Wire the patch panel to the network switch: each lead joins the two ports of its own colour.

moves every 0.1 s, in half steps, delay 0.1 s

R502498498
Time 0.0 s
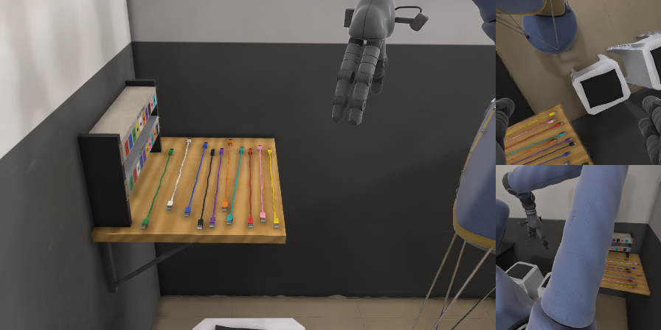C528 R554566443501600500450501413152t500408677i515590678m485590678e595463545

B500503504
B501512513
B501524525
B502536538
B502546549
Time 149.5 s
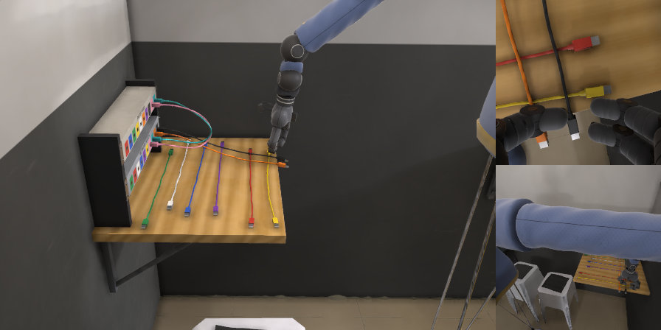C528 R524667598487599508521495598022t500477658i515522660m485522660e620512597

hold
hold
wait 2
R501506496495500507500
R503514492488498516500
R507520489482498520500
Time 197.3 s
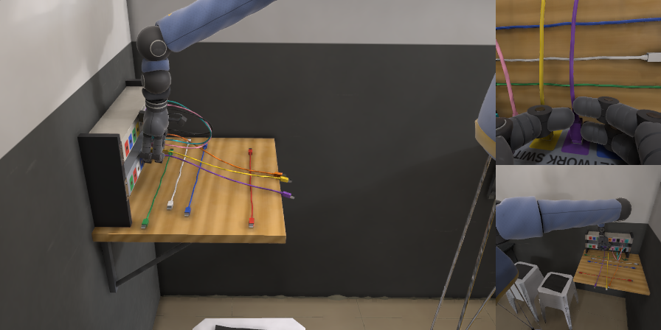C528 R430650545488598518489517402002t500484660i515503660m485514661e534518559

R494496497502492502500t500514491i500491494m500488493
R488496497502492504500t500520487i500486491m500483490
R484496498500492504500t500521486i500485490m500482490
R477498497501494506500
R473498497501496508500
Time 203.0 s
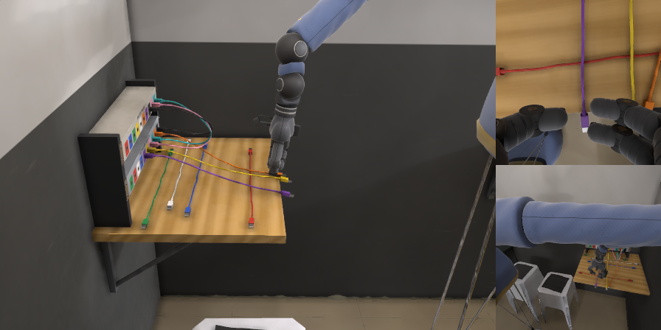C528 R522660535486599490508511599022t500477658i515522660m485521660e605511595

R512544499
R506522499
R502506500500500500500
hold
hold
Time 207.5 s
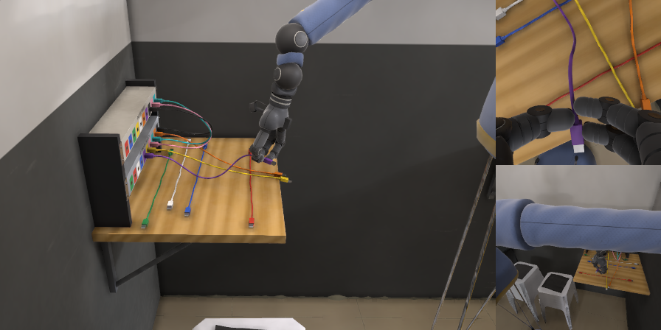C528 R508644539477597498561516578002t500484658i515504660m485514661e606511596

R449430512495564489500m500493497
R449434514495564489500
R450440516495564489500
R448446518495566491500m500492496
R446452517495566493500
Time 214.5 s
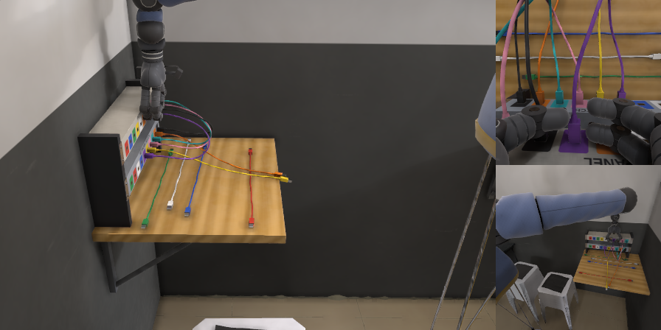C528 R428624565496600506493506400023t500476659i515522660m485522660e537506562

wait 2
Rt500499500
Rt500500501
hold
R504494500t500501501
R512480499500498500500
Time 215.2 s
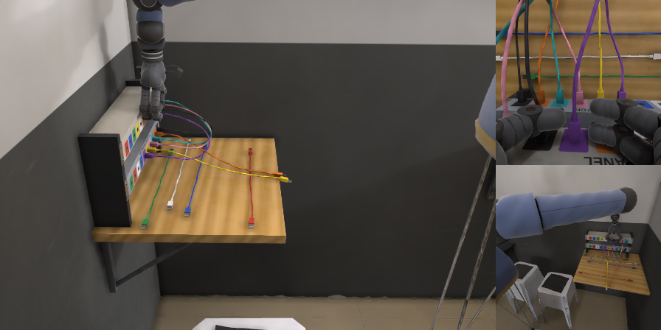C528 R429624565496600506493506400024t500475659i515522660m485522660e537506562

R522462497498492500500
R544452497498468498500t500501500
R566454496498444498500t500501500
R576466495498426496500t500501500e560472543
R580482496498414496500e553478536
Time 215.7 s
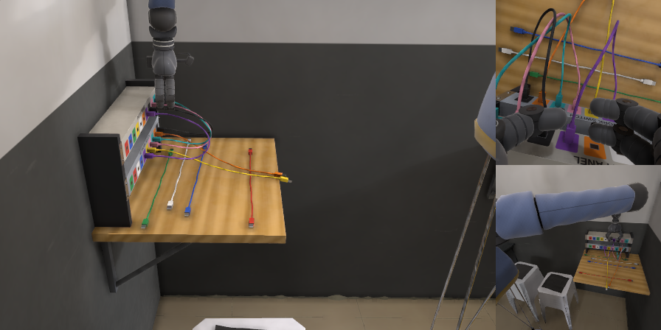C528 R441615565494600503529505404023t500476659i515522660m485522660e550499573

R578490496499410494500
R576492495499410494500
R578498494499410494500
R582496496501412494500
R590504497503412496500e554496526
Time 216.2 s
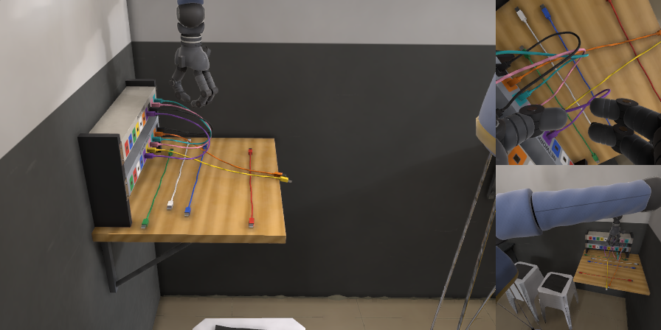C528 R459614564497600500587503450023t500476659i515522660m485522660e564496581

R596516494507412495500e562500529
R600536496514424496500e564512528
R600554496518438500500e559520525
R594576497523460503500
R580586498525482507500
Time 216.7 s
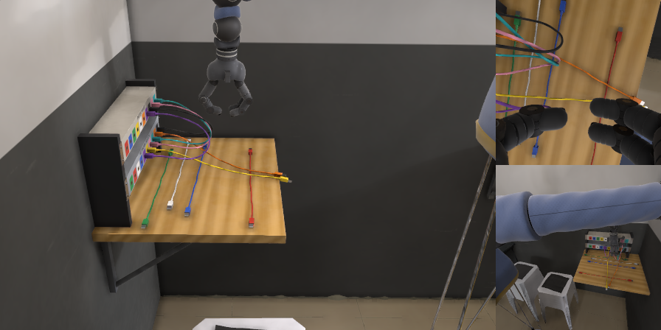C528 R487626564494599513598503519023t500476659i515522660m485522660e585499590

R570594499525502509500
R564598500528514511500
R560600499528520511500e464528486
R554596497525518509500
R540584497519514506500
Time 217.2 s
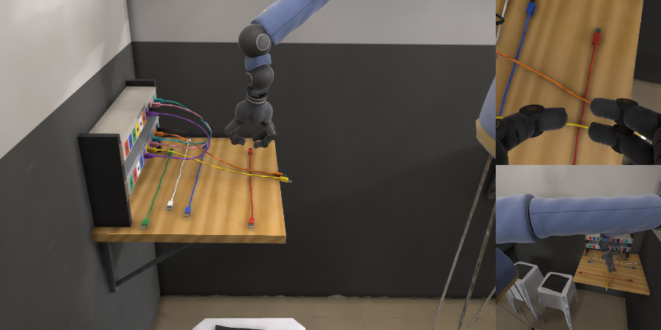C528 R503653566489592537599507511023t500476659i515522660m485522660e580507589

R530574498513510504500
R516560500506506503500
R510546499504502501500e487536494
R504522498e500528498
hold
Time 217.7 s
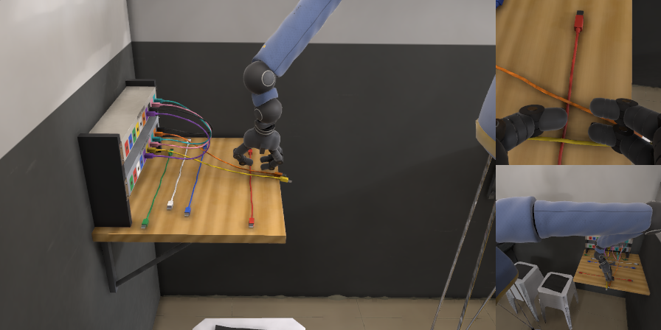C528 R507668566490589544599508506023t500476659i515522660m485522660e573516585

hold
R501496496
hold
hold
R502508498
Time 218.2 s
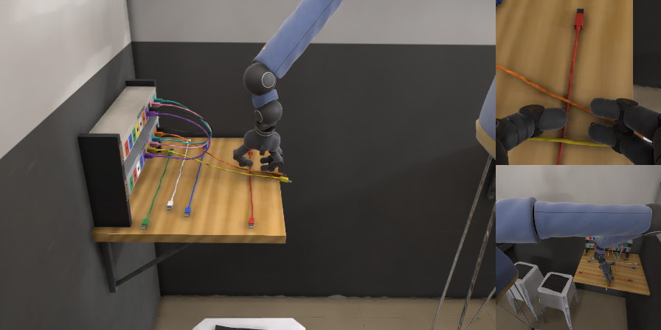C528 R507668566489589544599509506023t500476659i515522660m485522660e573516585

R502518498e500520498
R504522498e506526501
R504520498e506526499
R502512498
R502504500
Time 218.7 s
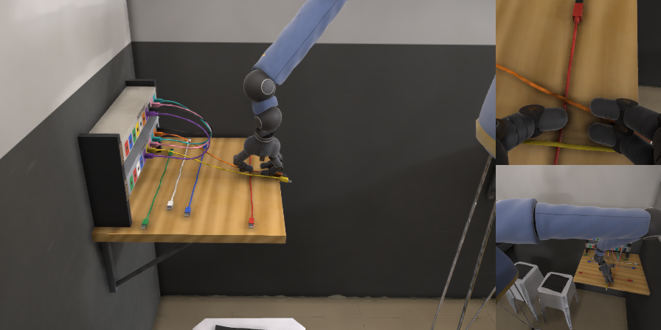C528 R507674566490589544599508506023t500476659i515522660m485522660e573520585

R509498507
R518498518
R521498524m500500501
R521496524
R521496524
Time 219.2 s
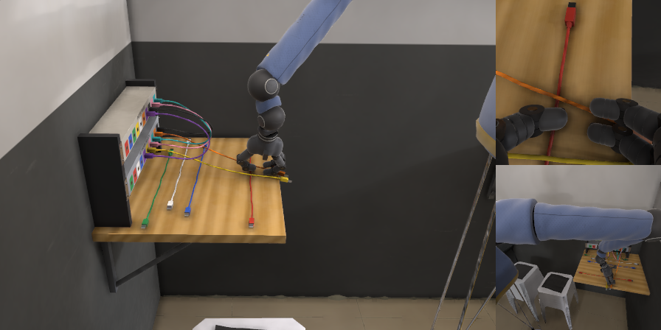C528 R511674571490589543599509506022t500476659i515522660m485521660e579520587

R521498520m500501501
R514498512
R504494503
R500482496
R499470494498496500500
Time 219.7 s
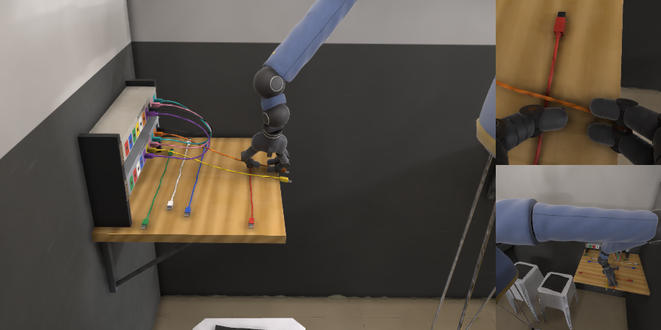C528 R513673573489589543599509506022t500477659i515522660m485522660e583519589

R503472496492480499500
R512486501486462498500
R517492504481450496500e602488528
R517492506481444494500e600490524
R517492504479440491500
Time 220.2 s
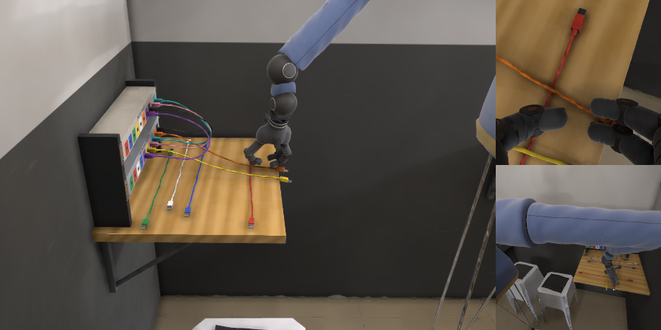C528 R515669574481594527592508538022t500477659i515522660m485522660e603515595

R514494502476430487500
R514492502474422483500
R515492504477420479500
R514492502481422476500
R512492501485432476500
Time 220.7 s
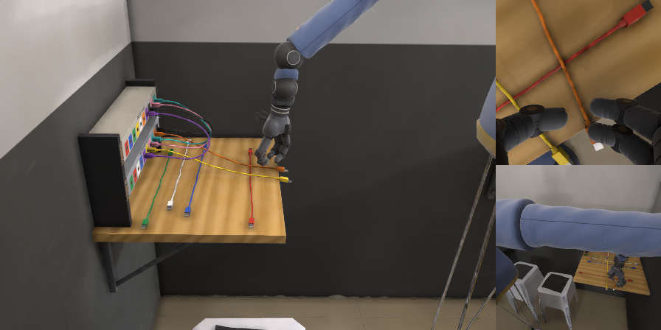C528 R519668574489599497548508587022t500477659i515522660m485522660e611514596

R508492499489448479500
R504494500495470489500
R504496498
hold
hold
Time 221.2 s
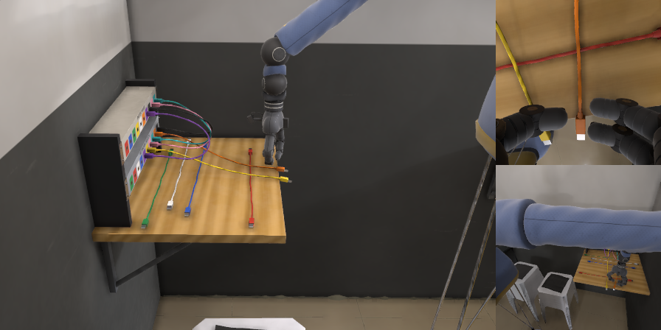C528 R520668574500600490526509596022t500477659i515522660m485522660e606514595

R510506497497494504500
R515516494495490509500
R517522494493490511500
R513522494493490511500
R510524499
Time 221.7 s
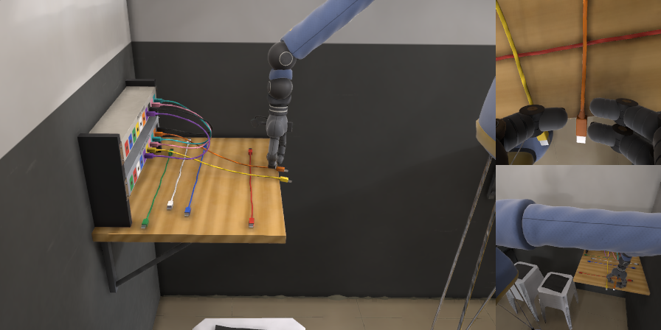C528 R522672573494599486518515597022t500477659i515522660m485522660e609515596

R506524499e479504496
R502514498500500502500
hold
R503500496
Ri500502502
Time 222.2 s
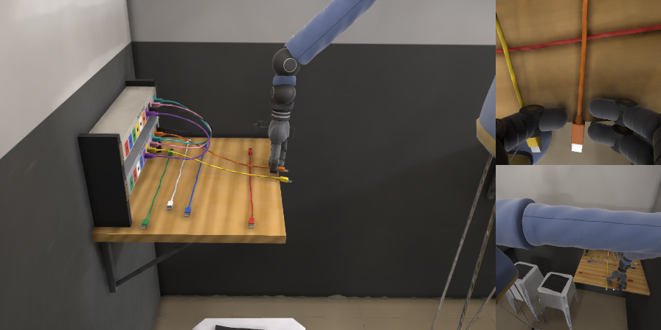C528 R523676573493599486517515597022t500477659i515521659m485522660e608515596

Rt500505500i500497502m500495500
hold
Rt500505500m500494500
Rt500504500i500496501m500494499
Rt500503500i500496501m500494499
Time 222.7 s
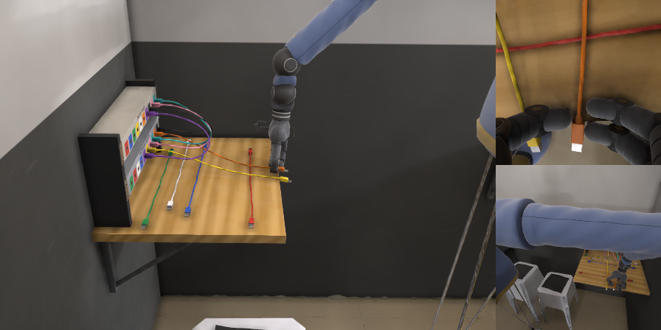C528 R523676574493599486517515597012t500482659i515517659m485517661e608515596

Rt500503500m500494499
Rt500498499i500496501m500500499
Ri500496501
Rt500498500m500500499
Ri500496501
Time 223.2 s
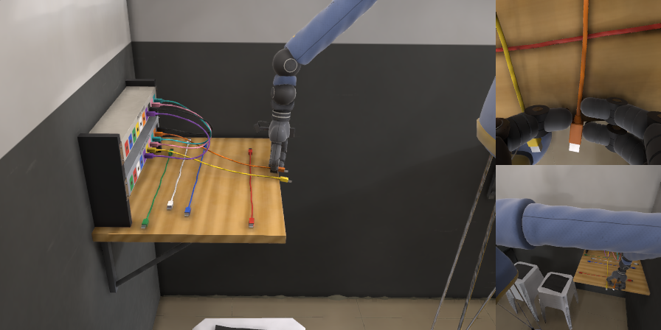C528 R523676573493599485517516597009t500481658i515510659m485516660e608515596

Ri500496501
Ri500496501
Ri500496501
Ri500496501
Rt500504499i500500499m500498499
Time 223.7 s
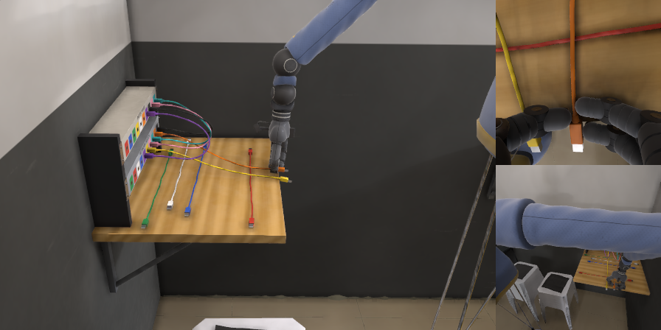C528 R523676573493599485517516597007t500481659i515505660m485516660e608515596

Rt500506497i500499498m500496498
Rt500509496i500497498m500494498
Rm500494497
Rt500504498i500498499m500495498
Ri500498500m500495499
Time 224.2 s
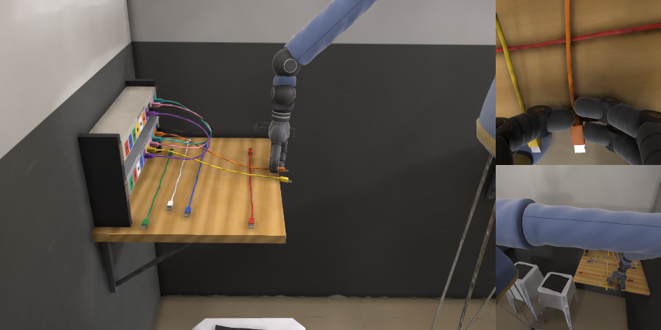C528 R523676573493599485517516597003t500484658i515504659m485515660e608515596

Rt500503499i500499500m500496499
hold
Rt500504498i500498499m500495498
R498486498500502500500t500504498
R492468497500504500500
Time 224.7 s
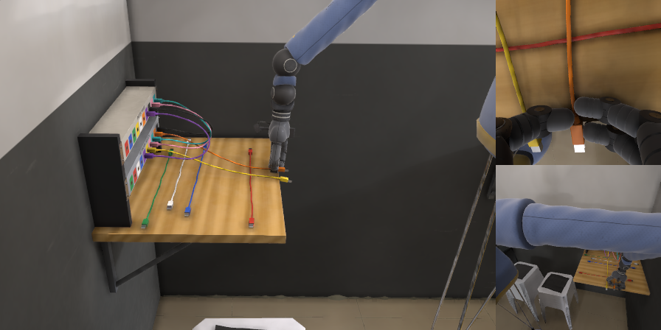C528 R523676573493599485518516597003t500484659i515505659m485515661e608515596

R484450498500508500500
R484442498500512500500m500496498
R477434495500520500500
R471426490502530500500
R462422485502544498500m500495498
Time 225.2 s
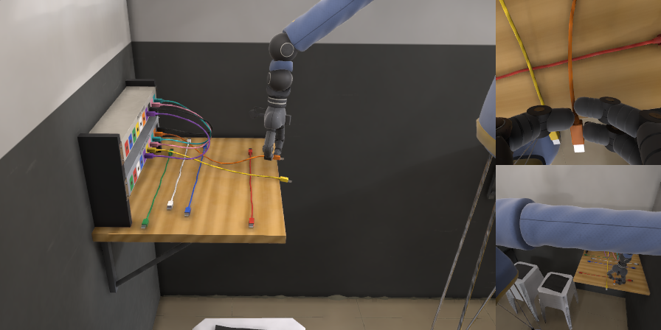C528 R517660572490599487533515593003t500484659i515505659m485515661e613512597

R457422479501556496500t500505498i500497499
R453424476501562496500m500494497
R452424474502562498500t500506497i500496498
R453428476502562498500t500507497m500493497
R453428476500564496500t500507496i500495497
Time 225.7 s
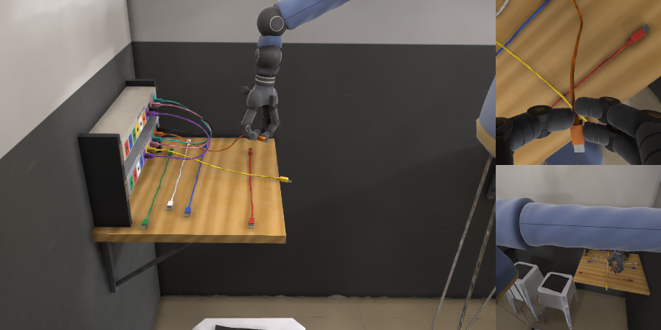C528 R504641567488599494577513562003t500484659i515504660m485515660e610510596

R453432478500564496500e451488494
R451436478500564496500e447484492
R449442480500564496500
R449450480500564496500
R447456482500564498500
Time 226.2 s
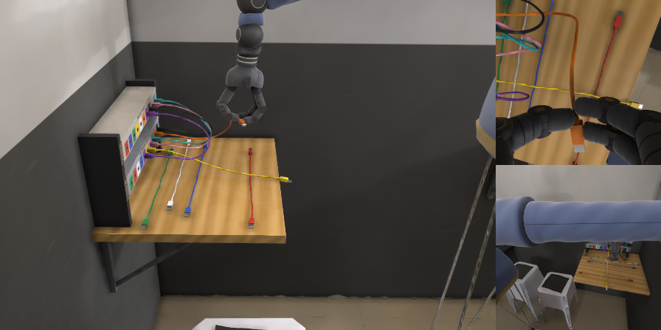C528 R491625562490599499599510508002t500485659i515504659m485515661e598506594

R448462484498564498500
R446468484498564498500
R444472487498562498500e433492480
R442478489500564498500e431490476
R440482489500564500500
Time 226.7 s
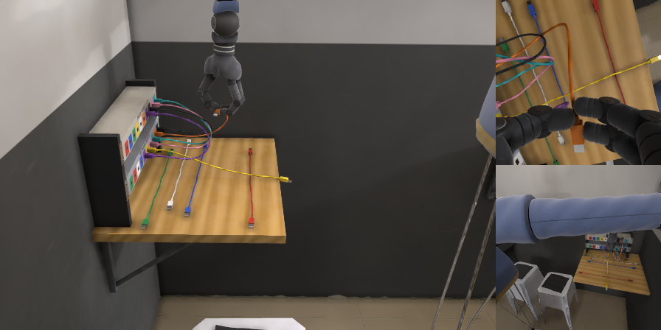C528 R477618560493600502590508456002t500485659i515504659m485515661e585505590

R440490489500564500500
R440492491498564502500
R440496491498562502500
R441498493498562502500
R439498493500564502500e431504466
